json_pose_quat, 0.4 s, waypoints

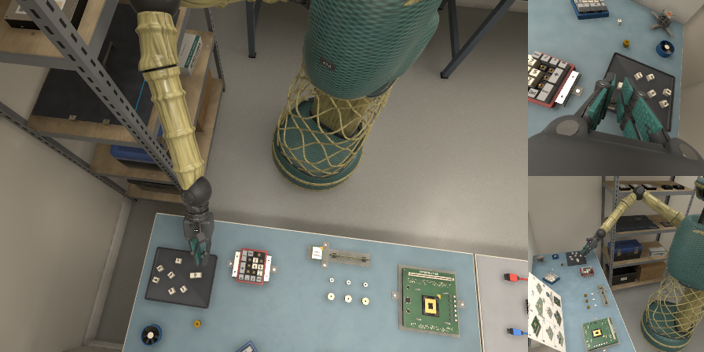R 921 62 103, 55 41 -72, 60 -80 0, 14. Base. Camera 874 268 1109, -26 -21 -94, -62 78 0
{"arm": {"position": [0.921, 0.062, 0.103], "rotation": [0.118, -0.881, -0.291, -0.353], "gripper": 0.014}, "base": [0.000, 0.000, 0.000]}

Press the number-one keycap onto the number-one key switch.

{"arm": {"position": [0.888, 0.112, 0.110], "rotation": [0.199, -0.787, -0.490, -0.317], "gripper": 0.000}}
